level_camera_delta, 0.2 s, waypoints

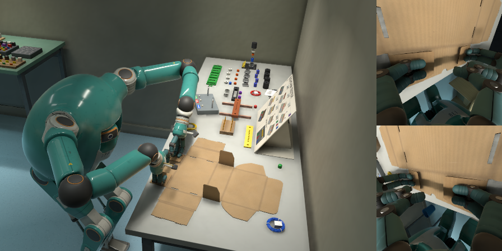R -63 912 1106, 23 78 58, -25 62 -74, 47, tips 0 -34 130, 12 31 131, -12 30 131. L -31 912 1190, -20 79 -57, -27 -61 -75, 47, tips 0 33 129, 12 -31 131, -12 -31 131. Base. Camera 943, 2 53 85, 100 -3 0

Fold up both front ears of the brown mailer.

R500509500500500500503t500501501i500501500m500505500 L499508499500500500502t500499500i500500500m500497500 B500500500
